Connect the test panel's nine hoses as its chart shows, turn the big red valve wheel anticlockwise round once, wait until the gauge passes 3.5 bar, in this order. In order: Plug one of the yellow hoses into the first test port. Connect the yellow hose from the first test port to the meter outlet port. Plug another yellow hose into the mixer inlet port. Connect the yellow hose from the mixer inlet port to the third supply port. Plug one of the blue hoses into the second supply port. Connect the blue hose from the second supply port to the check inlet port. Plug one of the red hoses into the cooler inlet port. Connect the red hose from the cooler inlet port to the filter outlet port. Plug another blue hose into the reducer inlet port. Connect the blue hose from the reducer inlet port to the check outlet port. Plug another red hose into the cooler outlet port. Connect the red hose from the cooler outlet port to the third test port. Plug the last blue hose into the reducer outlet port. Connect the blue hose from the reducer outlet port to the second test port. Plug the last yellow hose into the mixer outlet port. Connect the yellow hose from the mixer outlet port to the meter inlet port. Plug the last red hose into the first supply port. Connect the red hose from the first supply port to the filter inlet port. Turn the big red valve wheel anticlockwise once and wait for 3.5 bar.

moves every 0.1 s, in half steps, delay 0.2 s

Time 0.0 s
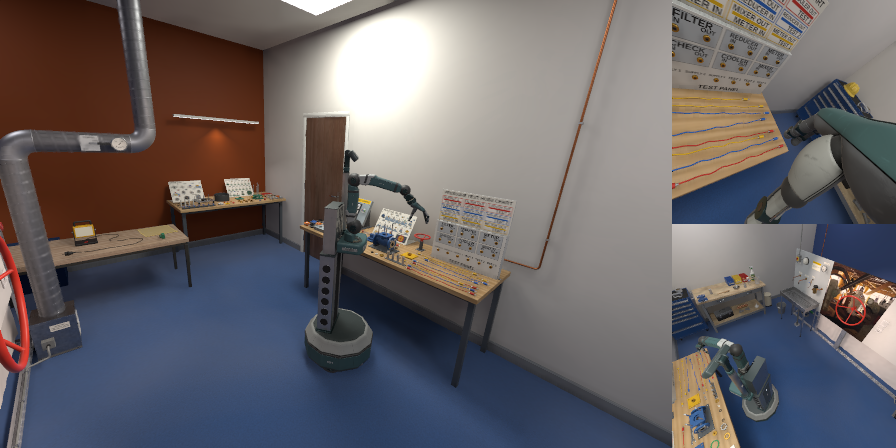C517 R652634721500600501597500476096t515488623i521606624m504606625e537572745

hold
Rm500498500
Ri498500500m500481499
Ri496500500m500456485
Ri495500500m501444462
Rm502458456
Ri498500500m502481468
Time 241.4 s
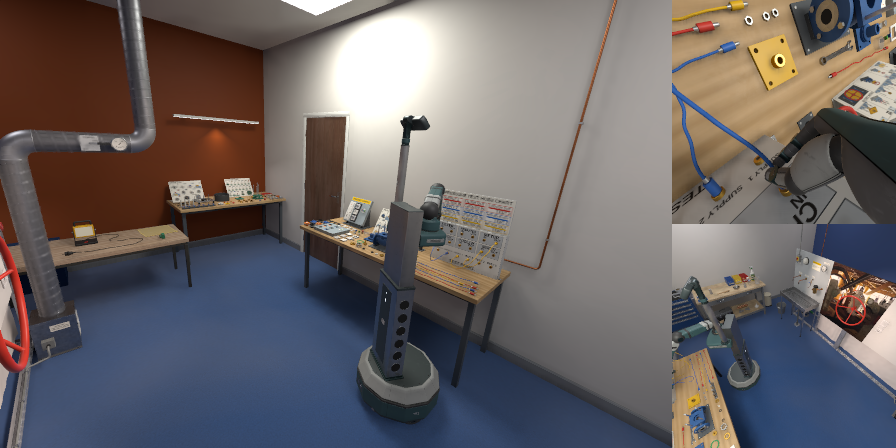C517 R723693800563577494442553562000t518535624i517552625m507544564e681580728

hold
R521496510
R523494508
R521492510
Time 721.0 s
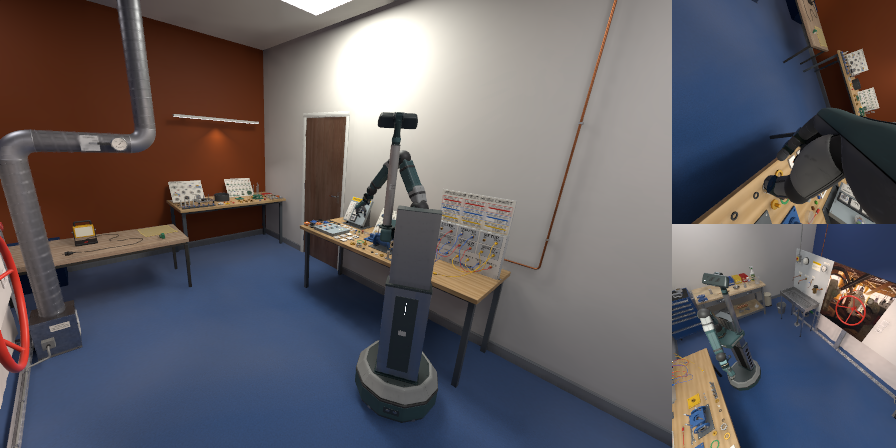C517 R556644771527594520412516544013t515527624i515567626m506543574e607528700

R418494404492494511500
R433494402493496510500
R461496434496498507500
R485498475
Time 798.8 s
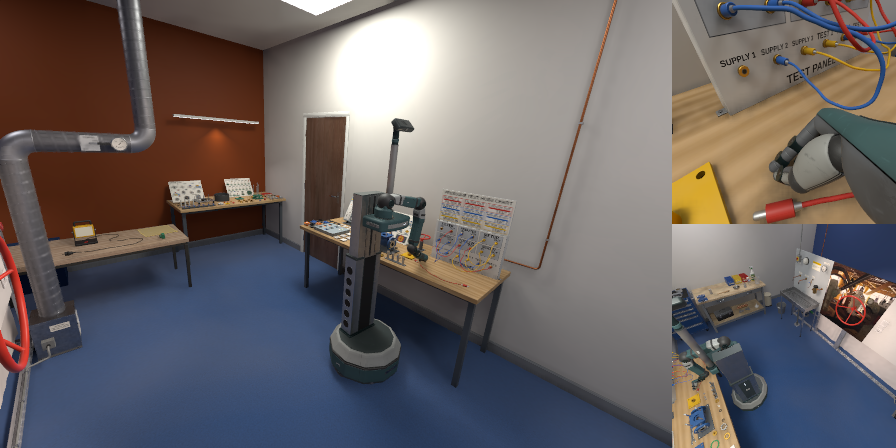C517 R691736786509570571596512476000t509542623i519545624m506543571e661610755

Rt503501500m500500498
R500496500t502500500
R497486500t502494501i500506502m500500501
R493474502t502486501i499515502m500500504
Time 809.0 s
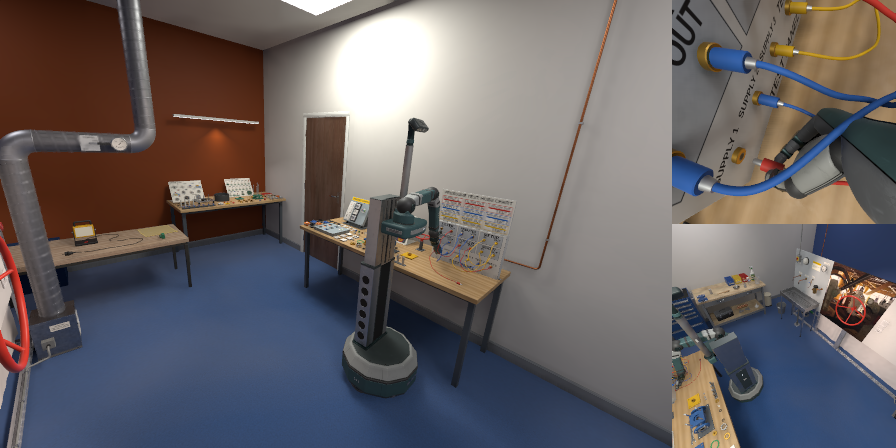C517 R722718796507556582549570448003t517533624i516559626m506545562e676589742

R507500507496496501500
R509498508
R509498508
R507500507
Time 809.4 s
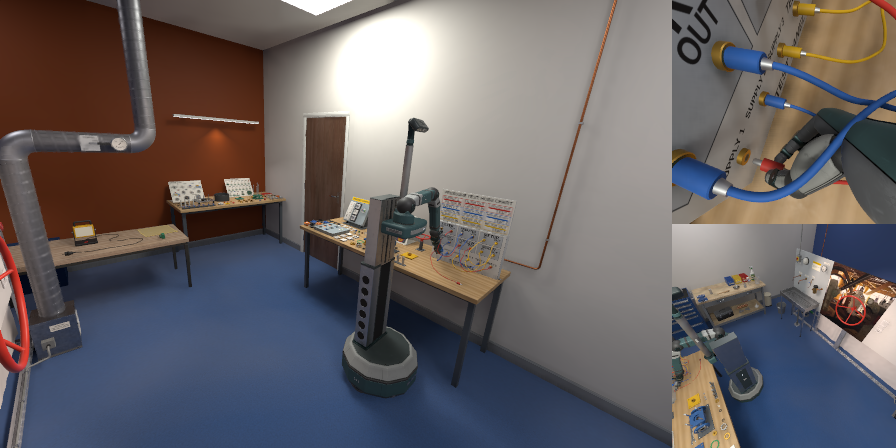C517 R724718797504559581549569447003t517533624i516559626m506545562e677589742

R506500506
R506500506
R506500506
Rt500511497i502487496
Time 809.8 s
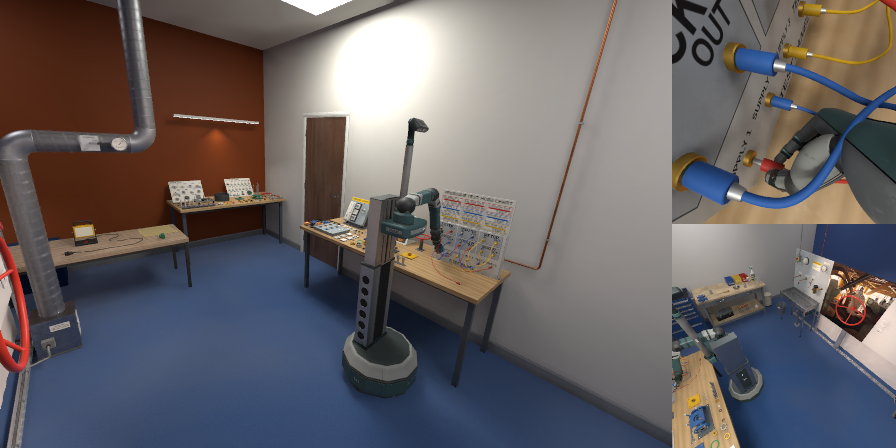C517 R725718799504559581549569447003t517533624i516559626m506545562e677590742

hold
Rt500514496i502484494
Rt501517494i503481492
Rt501521493i504478491
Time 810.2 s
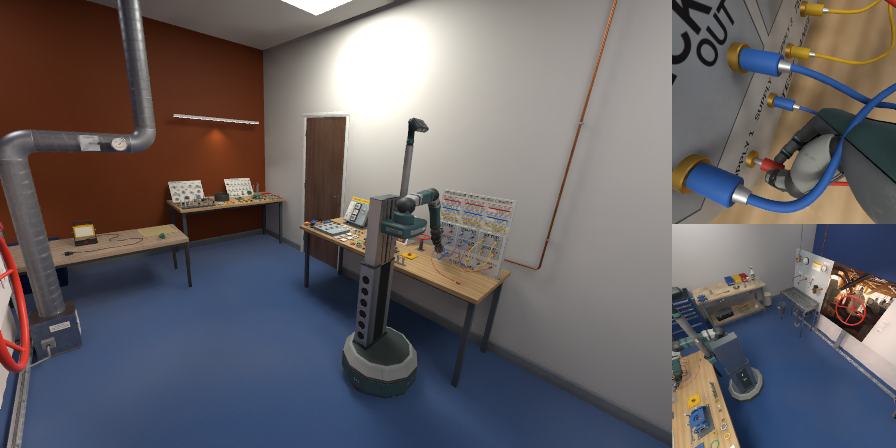C517 R726718800504559581549569447003t516534624i516559626m506545562e677591742

R501500501t501519493i504480492
Rt501522492i504477490
R503500503t501520493i503479491
R504496507t502523491i502475489
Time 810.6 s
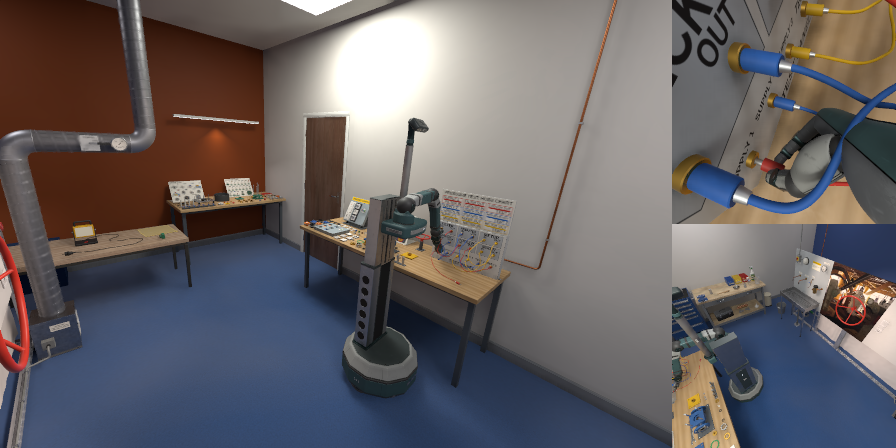C517 R726718800504559581549569447002t516534624i518558626m506545562e677591742

R504496507500498500500t502527489i502471486
R506496508t503530486i504468483
R506498508t504534483i507464480
R507496510t505536481i508462478
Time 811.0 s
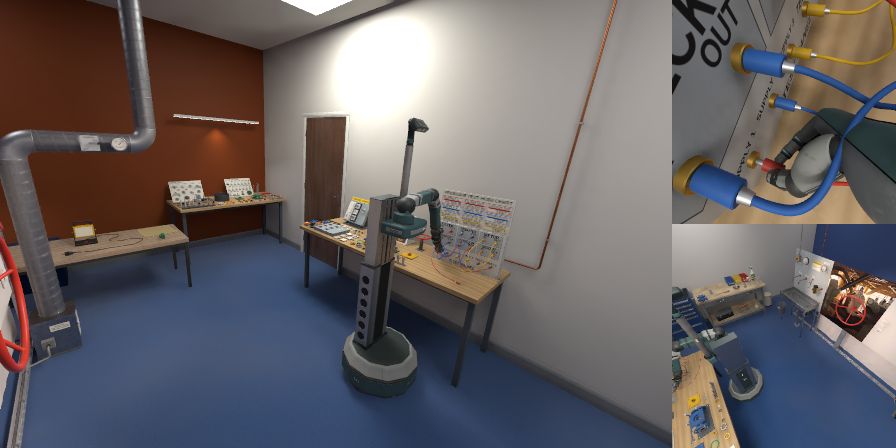C517 R726718800504559581549569447002t515535624i516558626m506545562e677591742

R507496510t505535482
R509496511
Rt505535482
hold
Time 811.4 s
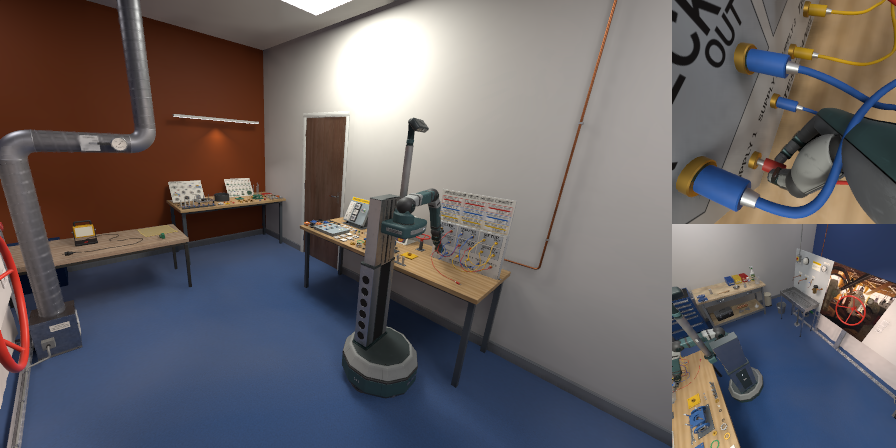C517 R727718800504559581549569447001t514536624i516559626m506545562e677592742

hold
R504496507
hold
R506496506
R507494507
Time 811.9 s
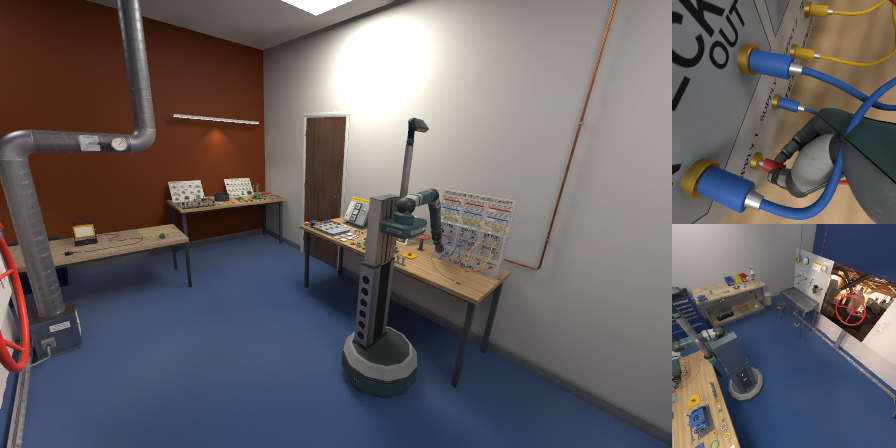C517 R727718801504559581549569447001t514536624i516559626m506545562e677592742

R506496508
R504500507
R503500508
R502498510
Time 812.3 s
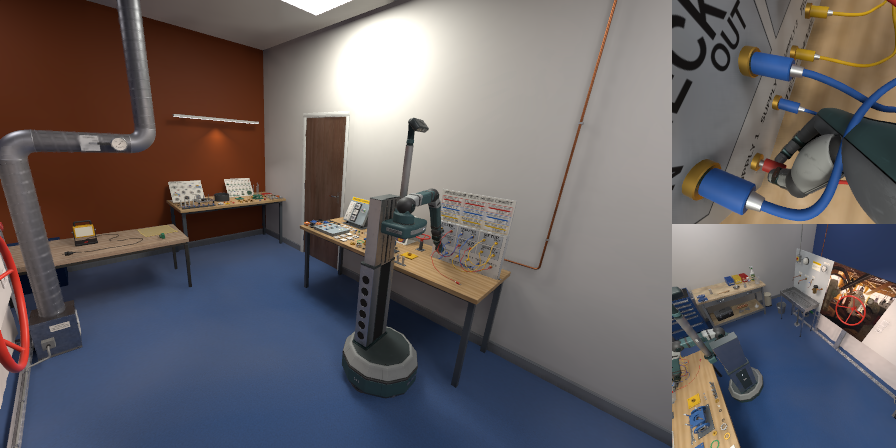C517 R727718801504559580549569447001t514536624i516559626m506545562e677592742

R503496508
R503494508
R503496508
R504498507
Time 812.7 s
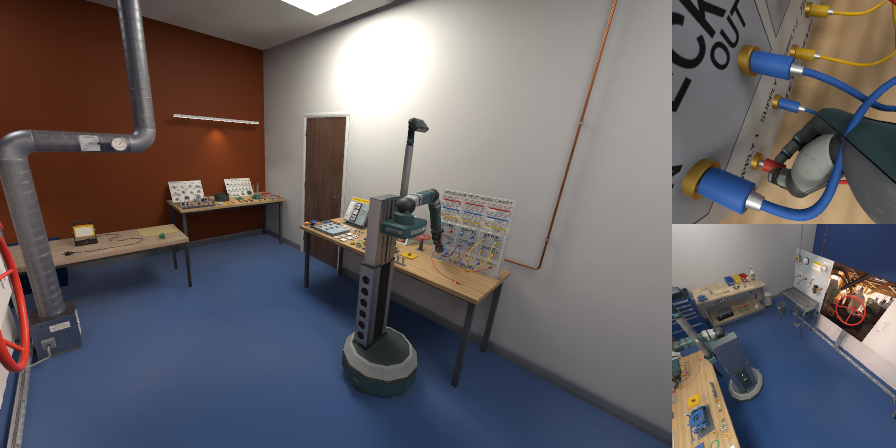C517 R727718801504559581549569447001t514536624i516559626m506545562e677592742

hold
hold
R501498504
R499498501t504526489i506471486m500500502
R497498500t502509497i502489496m500499507
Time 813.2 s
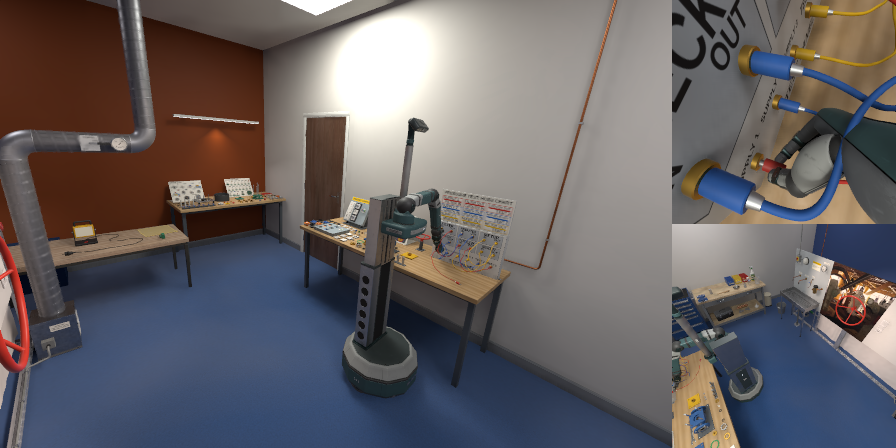C517 R727718801504559580549569447001t514536624i516559626m506545562e677592742

R494498497500500500500t501496500i500503499m500500507
R490500493t500494500i500505499m500499509
R486504489t499494500i499505499
R483504486t499495501i499504500
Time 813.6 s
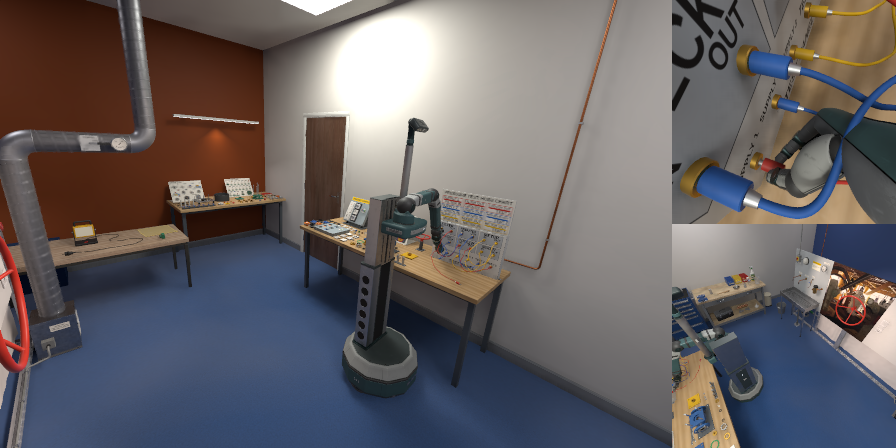C517 R727718800504559581549569447003t516534624i516560626m506544568e677591742

R484504488t500499501i500501501m500500502
R490502493
Ri500499500
hold
